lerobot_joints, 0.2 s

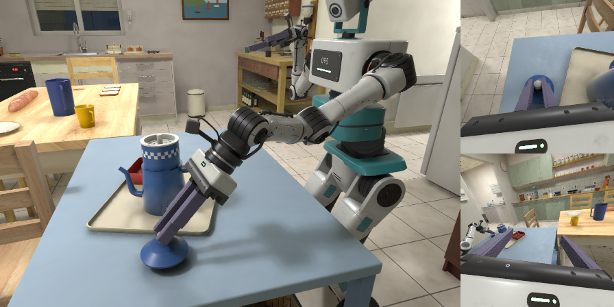R joints -8 49 93 143 -65 91 26, 287 -349 1202, 91 38 -19, 32 -90 -31, 128. L joints 64 8 45 53 -15 -70 148, 725 523 900, 67 13 -73, 19 -98 0, 21. Torso joints 318. Camera 690 1012 1254, -18 -91 -38, -98 20 0
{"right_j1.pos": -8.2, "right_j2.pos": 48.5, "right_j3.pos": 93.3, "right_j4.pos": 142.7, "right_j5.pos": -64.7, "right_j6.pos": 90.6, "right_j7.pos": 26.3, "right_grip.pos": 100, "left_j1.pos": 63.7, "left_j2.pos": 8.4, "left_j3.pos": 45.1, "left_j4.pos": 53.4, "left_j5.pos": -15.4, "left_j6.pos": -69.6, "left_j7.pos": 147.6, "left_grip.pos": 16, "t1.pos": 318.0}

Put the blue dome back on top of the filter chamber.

{"right_j1.pos": -8.2, "right_j2.pos": 48.4, "right_j3.pos": 93.3, "right_j4.pos": 142.7, "right_j5.pos": -64.7, "right_j6.pos": 90.6, "right_j7.pos": 26.2, "right_grip.pos": 100, "left_j1.pos": 66.1, "left_j2.pos": 8.5, "left_j3.pos": 42.1, "left_j4.pos": 55.8, "left_j5.pos": -15.2, "left_j6.pos": -74.8, "left_j7.pos": 148.7, "left_grip.pos": 0, "t1.pos": 318.5}
